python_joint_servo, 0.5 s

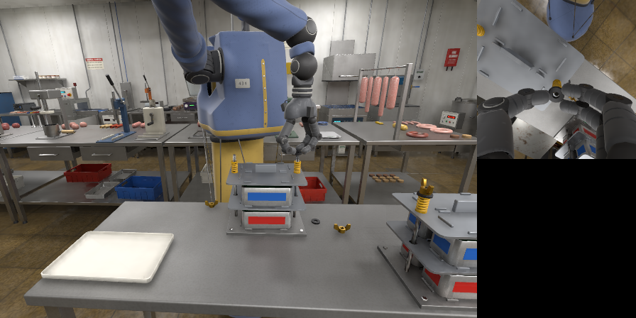R joints 117 19 -114 125 -64 14 92, 569 7 254, -1 -1 -100, -21 98 -1, 17, tips 0 -23 159, 15 17 160, -15 17 160. Torso joints 794. Base. Camera 1241 -381 485, -92 25 -31, 27 96 -2
arm.servo_j([2.050, 0.323, -1.983, 2.181, -1.124, 0.241, 1.606])
arm.gripper.move(0.017)
arm.move_thumb(0.000, -0.023, 0.159)
arm.move_index(0.015, 0.017, 0.160)
arm.move_middle(-0.015, 0.017, 0.160)
torso.move(0.794)
base.move(0.000, 0.000, 0.000)

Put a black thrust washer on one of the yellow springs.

arm.servo_j([2.033, 0.323, -1.989, 2.177, -1.117, 0.222, 1.601])
arm.gripper.move(0.002)
arm.move_thumb(0.000, -0.017, 0.156)
arm.move_index(0.015, 0.015, 0.158)
arm.move_middle(-0.015, 0.013, 0.158)
